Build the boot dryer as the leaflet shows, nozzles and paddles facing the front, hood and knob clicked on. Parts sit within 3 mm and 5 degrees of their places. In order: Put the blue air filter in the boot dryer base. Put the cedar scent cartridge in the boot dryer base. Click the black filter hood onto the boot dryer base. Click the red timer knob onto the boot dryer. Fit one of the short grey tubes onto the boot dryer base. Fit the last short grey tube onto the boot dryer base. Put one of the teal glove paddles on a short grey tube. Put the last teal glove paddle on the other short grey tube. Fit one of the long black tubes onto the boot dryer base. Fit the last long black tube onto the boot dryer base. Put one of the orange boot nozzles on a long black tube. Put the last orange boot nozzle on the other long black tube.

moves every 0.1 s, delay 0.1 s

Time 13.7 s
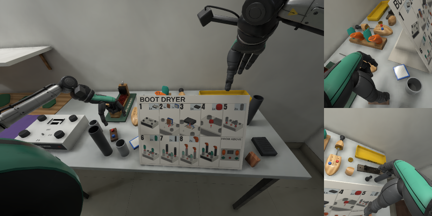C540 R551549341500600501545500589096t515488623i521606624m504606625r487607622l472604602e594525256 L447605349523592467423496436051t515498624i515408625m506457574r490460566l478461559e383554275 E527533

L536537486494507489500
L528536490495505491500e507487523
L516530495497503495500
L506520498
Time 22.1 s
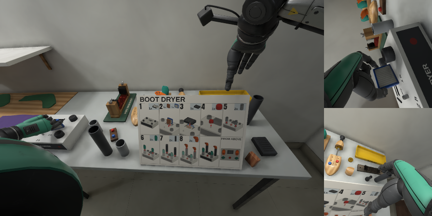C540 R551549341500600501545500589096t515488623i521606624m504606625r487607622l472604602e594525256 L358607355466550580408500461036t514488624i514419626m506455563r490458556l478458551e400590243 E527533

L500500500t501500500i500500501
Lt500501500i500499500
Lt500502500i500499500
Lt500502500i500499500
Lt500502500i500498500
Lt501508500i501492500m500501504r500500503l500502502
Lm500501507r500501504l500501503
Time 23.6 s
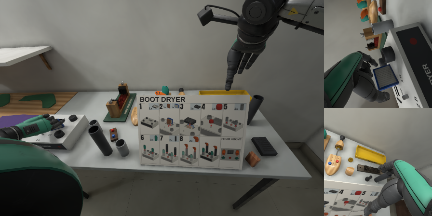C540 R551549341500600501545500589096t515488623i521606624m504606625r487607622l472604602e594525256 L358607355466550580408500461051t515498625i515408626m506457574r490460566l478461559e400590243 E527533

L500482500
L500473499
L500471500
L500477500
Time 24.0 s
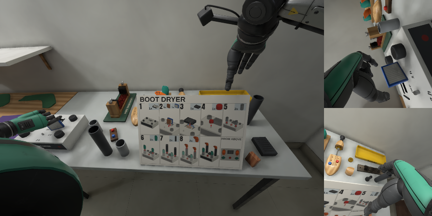C540 R551549341500600501545500589096t515488623i521606624m504606625r487607622l472604602e594525256 L358598355466550580408500461051t515498625i515408626m506457574r490460566l479461559e397588243 E527533

L501487500
L501495500
hold
hold
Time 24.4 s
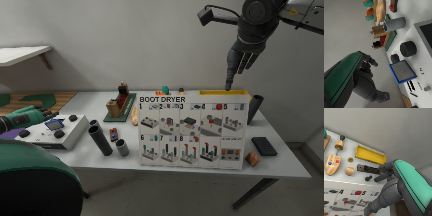C540 R551549341500600501545500589096t515488623i521606624m504606625r487607622l472604602e594525256 L358594355466550580408500461051t515498625i515408626m506457574r490460566l479461559e396587243 E527533

hold
Lm500500501
Lt500503500i502496500m500499512
Lt500508500i505491500m499488533
Lt500512499i506488499m499458547
Lt500511498i507491498m500445538
Lm501450517
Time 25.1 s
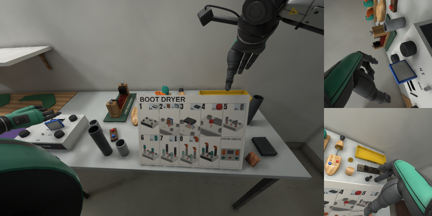C540 R551549341500600501545500589096t515488623i521606624m504606625r487607622l472604602e594525256 L358594355466550580408500461085t515510624i521397625m505422623r490460566l479461559e397587243 E527533

Lm501472502
hold
hold
hold
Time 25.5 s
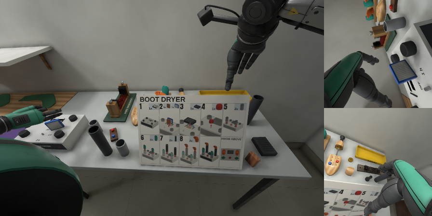C540 R551549341500600501545500589096t515488623i521606624m504606625r487607622l472604602e594525256 L358594355466550580408500461096t515512623i524399626m506394625r490460566l479461559e396587243 E527533

L500498500499498499500t500492502i500499500m500502500
L500495500499496497500t500486502i500505500m500508500
L500491500498492495500t500483501i500509499m500512500
L501489501497488493500t500488500i500510499m500512500
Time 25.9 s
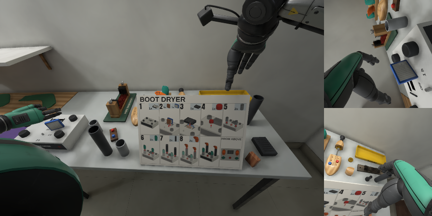C540 R551549341500600501545500589096t515488623i521606624m504606625r487607622l472604602e594525256 L358593355464553577411503455082t515500625i523404626m506401625r490460566l479461559e396586242 E527533

L501487501496485492500t500490500i500509499m501512500e496494493
L501486501496484491500t500488500i500511500m501512500e495493493
L501486501497484491500t500485500i500513500m500512500
L501487502497484490500t500488500i500513500m500512500
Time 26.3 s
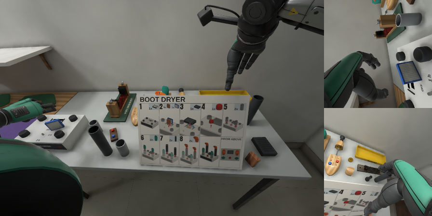C540 R551549341500600501545500589096t515488623i521606624m504606625r487607622l472604602e594525256 L358588355455562565423510437053t515485625i523418625m507417625r490460566l479461559e395584240 E527533

L501487502496484490500t500490500i500512500m500512500
L500488502496484490500t500498500i500505500m500511500
L500489501496484490500t500498500i500504500m500505500
L500490501496484490500i500501500m500501500
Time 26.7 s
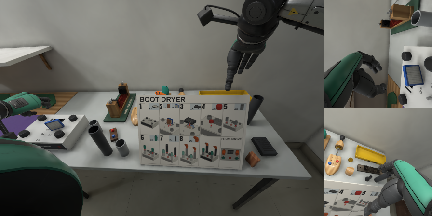C540 R551549341500600501545500589096t515488623i521606624m504606625r487607622l472604602e594525256 L358583355451573548444516419033t515477625i523429625m506430625r490460566l479461559e393582241 E527533

L501491502496483491500t501490498i500505499m500503499r500500498l500500499
L500493502496483491500t500499500i501500500m500501500r501500500l500501500
L500495502496484490500t501491498i500504500m500506499r500500499l500500499
L499497501496484490500t500503501i500500501m500500501r500500501l500500501
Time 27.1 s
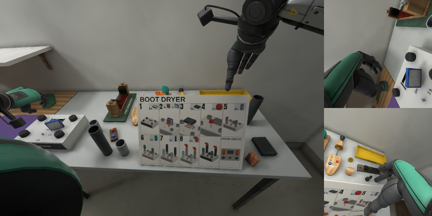C540 R551549341500600501545500589096t515488623i521606624m504606625r487607622l472604602e594525256 L358581355452581534464517408026t515473624i524431625m506432625r490460566l479461559e391580245 E527533

L500499502496484490500
L500502502495484491500
L499506502495484491500m500499500
L498509502496484491500
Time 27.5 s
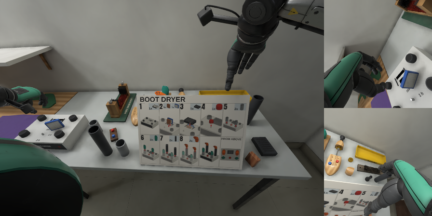C540 R551549341500600501545500589096t515488623i521606624m504606625r487607622l472604602e594525256 L358582355457589518489514402028t515475625i524431626m506431626r490460566l478461560e389579250 E527533

L499512502496484490500
L499513502496484490500
L498513502496484491500
L498513501496484491500
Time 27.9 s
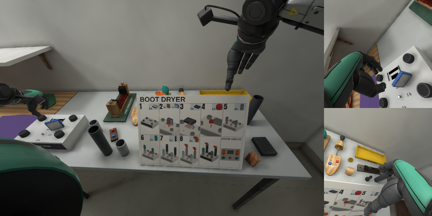C540 R551549341500600501545500589096t515488623i521606624m504606625r487607622l472604602e594525256 L358588356469595502516508402029t515475625i524431626m506431626r490460566l478461560e389578255 E527533

L499512501496484491500
L499511501496486492500
L499508501497490494500
L499505501499494496500
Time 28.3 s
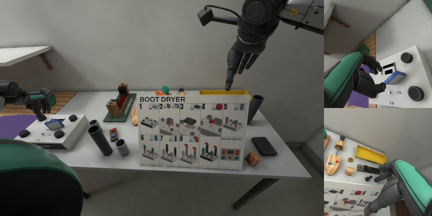C540 R551549341500600501545500589096t515488623i521606624m504606625r487607622l472604602e594525256 L358592356479598493533501406029t515475625i524431626m506431626r490460566l478461560e389577260 E527533

hold
L500501499500499500500
hold
hold
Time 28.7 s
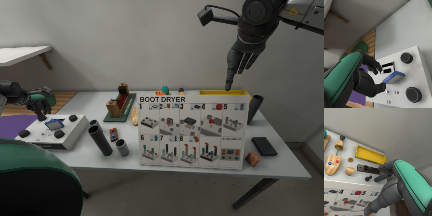C540 R551549341500600501545500589096t515488623i521606624m504606625r487607622l472604602e594525256 L358593356481598493536500407029t515475625i524431626m506431626r490460566l478461560e389577260 E527533

L500504501
L501511503500499500500t500496500i500504500m500503500e499499498
L501520503500498500500t500494500i500506500m500506500
L500526502i500506500
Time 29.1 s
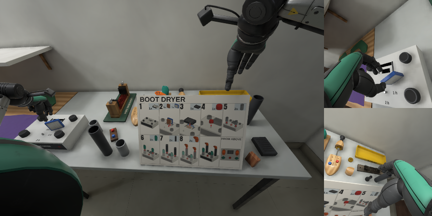C540 R551549341500600501545500589096t515488623i521606624m504606625r487607622l472604602e594525256 L358599356481598492537500407020t515471625i524435626m506435626r490460566l478461560e389577259 E527533

L500524500t500495500i500506500m500506500
L500517500t500495500i500506500m500506500
Lt500495500i500506500m500506500
L500502500t499495500i500506500m500506500
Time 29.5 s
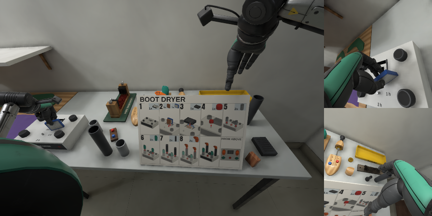C540 R551549341500600501545500589096t515488623i521606624m504606625r487607622l472604602e594525256 L358605357481598492537500407010t515466625i524441626m506441626r490460566l478461560e391580258 E527533

Lt499500500i500502500m500503500
Lt500492497i499504498m500503498r500500499l501500499
Lt502483494i498507497m499506496r500500497l501500497
Lt503477491i498509496m499509495
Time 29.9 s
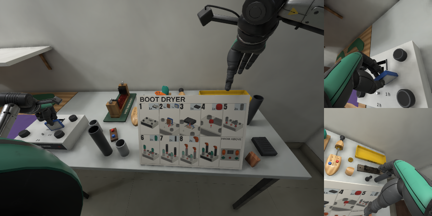C540 R551549341500600501545500589096t515488623i521606624m504606625r487607622l472604602e594525256 L358605357481598492537500407007t515465624i524443626m506443625r490460565l479461558e391580258 E527533

Lt502480492i498510496r500500497
Li498511496r500500497l501500498
Lt502481493l501500498
L500493500m499510495r500500497l500500498
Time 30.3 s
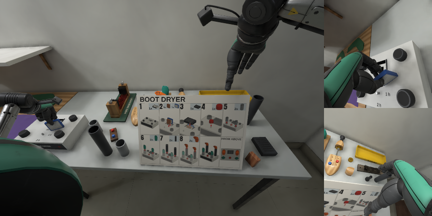C540 R551549341500600501545500589096t515488623i521606624m504606625r487607622l472604602e594525256 L358605357481598492537500407006t515464624i523443626m506443625r490460562l479461555e391580258 E527533

L500486501499501500500r500500497l500500498
L497479506497505501500
L493478514495509501500r500499497l500499498
L488481524493513501500
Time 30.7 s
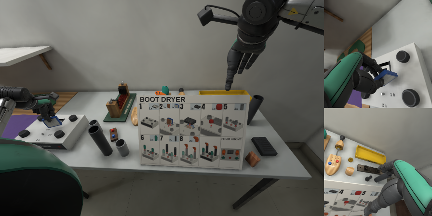C540 R551549341500600501545500589096t515488623i521606624m504606625r487607622l472604602e594525256 L356598359479597490531497405006t515464624i523443626m505443625r490460559l479460553e388575263 E527533

L484487532491515501500
L483493533491516501500m500509496r500499499l500499499
L485500529491516501500
L489510521492516501500
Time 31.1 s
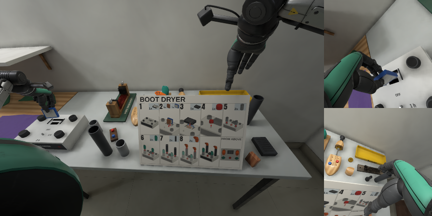C540 R551549341500600501545500589096t515488623i521606624m504606625r487607622l472604602e594525256 L350595372476595482509484402006t515464624i523443626m506443625r490459557l478459552e386560278 E527533

L493516514493514501500r499499499l500499499
L496517507495510501500
L497513503498506501500
L499508500499503501500
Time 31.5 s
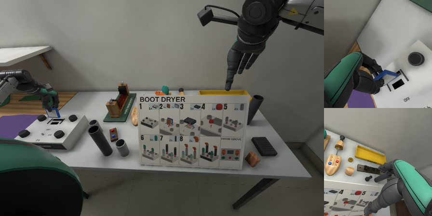C540 R551549341500600501545500589096t515488623i521606624m504606625r487607622l472604602e594525256 L348602375471593478494476403006t515464624i523443626m506443625r490458556l478458551e387553285 E527533

hold
hold
hold
L501501501501501499500
L501503501502501498500
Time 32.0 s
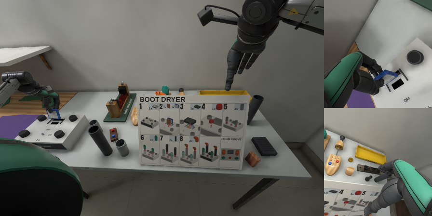C540 R551549341500600501545500589096t515488623i521606624m504606625r487607622l472604602e594525256 L348602375470593478494475403006t515464624i523443626m506443625r490458556l478458551e387553285 E527533

L502504501503501498500
L502504500503501498500
L501503500
L500503500
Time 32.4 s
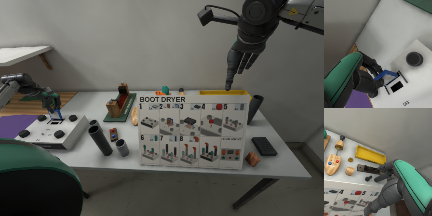C540 R551549341500600501545500589096t515488623i521606624m504606625r487607622l472604602e594525256 L349604376473595482491479403006t515464624i523443626m506443625r490458556l478458551e387555284 E527533

L500503501
L501504500
L501502500
L502501500501500500500
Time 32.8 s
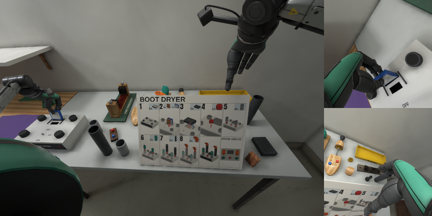C540 R551549341500600501545500589096t515488623i521606624m504606625r487607622l472604602e594525256 L349605376473595482491479403006t515464624i523443626m506443625r490458556l478458551e387556284 E527533

L502501498507500498500
L500502494513500495500
L496502490516499494500e499529471
L495503489515499494500
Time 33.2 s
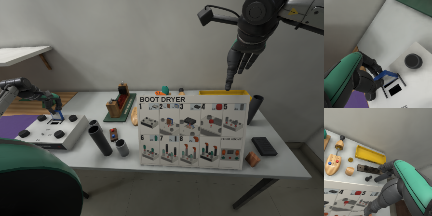C540 R551549341500600501545500589096t515488623i521606624m504606625r487607622l472604602e594525256 L349605375477597494491492401006t514464624i523444625m506443625r490458556l478458551e387564276 E527533

L496506493510499496500
L497509497
L499509499500500500500
hold
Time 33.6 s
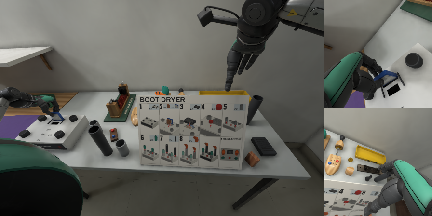C540 R551549341500600501545500589096t515488623i521606624m504606625r487607622l472604602e594525257 L348606374481598506492505400006t514464624i523444625m506443625r490458556l478458551e387569273 E527533

hold
hold
L498503499
L498498499
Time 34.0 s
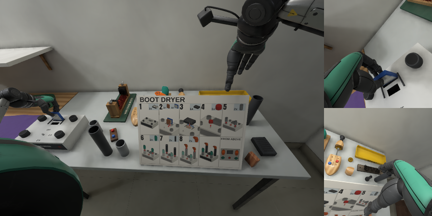C540 R551549341500600501545500589096t515488623i521606624m504606625r487607622l472604602e594525257 L348606374481598506492505400006t514464624i523444625m506443625r490458556l478458551e387569273 E527533

L499493500
L500489501
L501490501498500501500
L501495501496500501500
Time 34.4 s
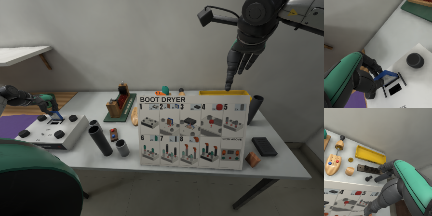C540 R551549341500600501545500589096t515488623i521606624m504606625r487607622l472604602e594525256 L348603374481598504492503400006t514464624i523444626m506443625r490458556l478458551e387567273 E527533

L501499503494500502500
L501499505493501503500
L502500504492501503500
L502500504492500503500
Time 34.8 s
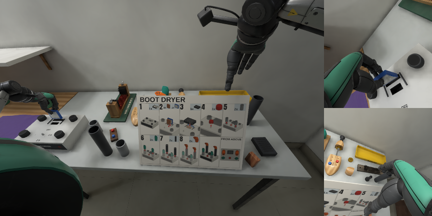C540 R551549341500600501545500589096t515488623i521606624m504606625r487607622l472604602e594525256 L348603375478597496491494401006t514464624i523444626m506443625r490458556l478458551e386562277 E527533

L502500504492500503500
L501499504492500503500t504481493r500499500
L501499503494500502500
L500499502496500502500
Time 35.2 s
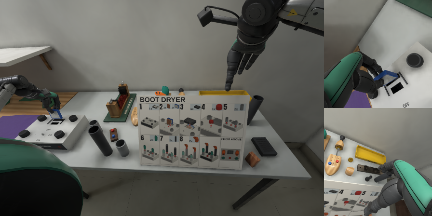C540 R551549341500600501545500589096t515488623i521606624m504606625r487607622l472604602e594525256 L349603376474595485491482402006t515464624i523443626m506443625r490458556l478458551e386555282 E527533

hold
L500499500499500500500
L500499500
hold
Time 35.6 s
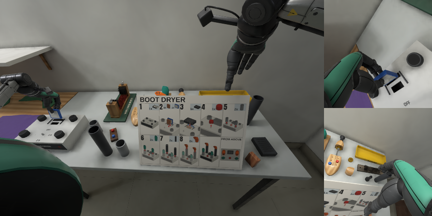C540 R551549341500600501545500589096t515488623i521606624m504606625r487607622l472604602e594525256 L349603376473595482492479402006t515464624i523443626m506443625r490457556l478458551e387554284 E527533

hold
L500502499501499501500
L500504499
L500506499
